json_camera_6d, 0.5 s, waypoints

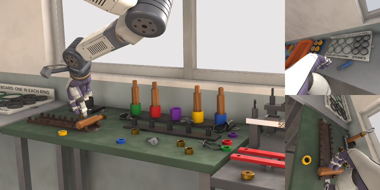R -191 52 1413, 23 93 28, -42 -16 89, 36, tips 15 21 124, 23 72 125, 6 73 126, -10 40 66, -22 39 60. L -616 -225 1447, 3 98 22, 23 20 -95, 96, tips 15 12 123, 21 -106 124, 4 -106 125, -13 -107 122, -28 -104 102. Base. Camera 1220, -3 -98 -22
{"right": {"position": [-0.191, 0.052, 1.413], "rotation": [-0.877, 0.327, -0.353, -0.420, -0.161, 0.893], "gripper": 0.036, "thumb": [0.015, 0.021, 0.124], "index": [0.023, 0.072, 0.125], "middle": [0.006, 0.073, 0.126], "ring": [-0.010, 0.040, 0.066], "little": [-0.022, 0.039, 0.060]}, "left": {"position": [-0.616, -0.225, 1.447], "rotation": [0.974, -0.081, 0.213, 0.225, 0.203, -0.953], "gripper": 0.096, "thumb": [0.015, 0.012, 0.123], "index": [0.021, -0.106, 0.124], "middle": [0.004, -0.106, 0.125], "ring": [-0.013, -0.107, 0.122], "little": [-0.028, -0.104, 0.102]}, "base": [0.000, 0.000, 0.000]}

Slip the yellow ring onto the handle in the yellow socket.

{"right": {"position": [-0.251, 0.097, 1.414], "rotation": [-0.881, 0.134, -0.454, -0.472, -0.193, 0.860], "gripper": 0.035, "thumb": [0.014, 0.021, 0.124], "index": [0.023, 0.072, 0.125], "middle": [0.006, 0.073, 0.126], "ring": [-0.010, 0.040, 0.066], "little": [-0.021, 0.039, 0.059]}, "left": {"position": [-0.616, -0.225, 1.447], "rotation": [0.974, -0.081, 0.213, 0.225, 0.203, -0.953], "gripper": 0.096, "thumb": [0.015, 0.012, 0.123], "index": [0.021, -0.106, 0.124], "middle": [0.004, -0.106, 0.125], "ring": [-0.013, -0.107, 0.122], "little": [-0.028, -0.104, 0.102]}, "base": [0.000, 0.000, 0.000]}
